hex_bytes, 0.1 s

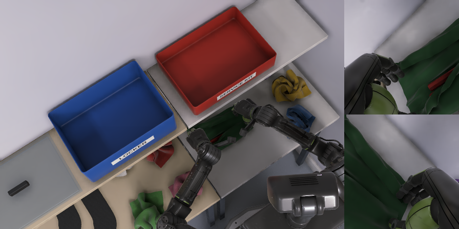R 107 1904 736, -1 100 2, -65 -2 76, 35, tips 15 22 124, 21 72 125, 4 72 126, -13 72 122, -27 74 109. L -61 1886 622, -2 100 2, 43 3 -90, 64, tips 15 -7 125, 21 -86 125, 4 -86 125, -13 -87 122, -28 -89 109. Base. Camera 1932, -9 92 37, 100 10 0

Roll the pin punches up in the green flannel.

80280A801800800800A268008008008008008008008008008008008008008008007FC80081E800800800552800800800800800800800800800800800800800800800800800800
